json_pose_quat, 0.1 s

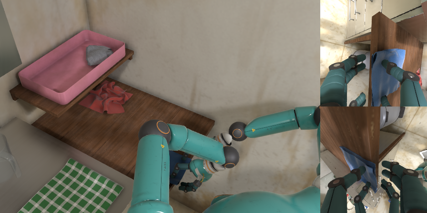R 485 -34 824, 12 72 -69, -56 -52 -64, 36, tips 0 -27 146, 12 26 147, -12 26 147. L 418 34 823, 28 61 -74, 56 52 64, 36, tips 0 27 146, 12 -25 147, -12 -26 146. Base. Camera -221 311 1848, 70 -22 -68, -28 -96 2
{"right": {"position": [0.485, -0.034, 0.824], "rotation": [0.391, -0.869, 0.295, 0.064], "gripper": 0.036, "thumb": [0.000, -0.027, 0.146], "index": [0.012, 0.026, 0.147], "middle": [-0.012, 0.026, 0.147]}, "left": {"position": [0.418, 0.034, 0.823], "rotation": [0.023, 0.333, 0.872, 0.359], "gripper": 0.036, "thumb": [0.000, 0.027, 0.146], "index": [0.012, -0.025, 0.147], "middle": [-0.012, -0.026, 0.146]}, "base": [0.000, 0.000, 0.000]}

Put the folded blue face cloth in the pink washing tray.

{"right": {"position": [0.485, -0.034, 0.822]}, "left": {"position": [0.418, 0.034, 0.822], "index": [0.012, -0.026, 0.147]}}
